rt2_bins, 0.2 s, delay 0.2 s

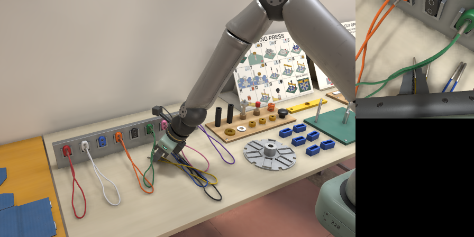R 359 -506 16, 35 -42 -84, -77 -64 0, 4. Camera 663 232 606, -40 -77 -49, -89 46 0

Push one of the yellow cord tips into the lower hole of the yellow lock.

0 125 128 135 128 128 124 254
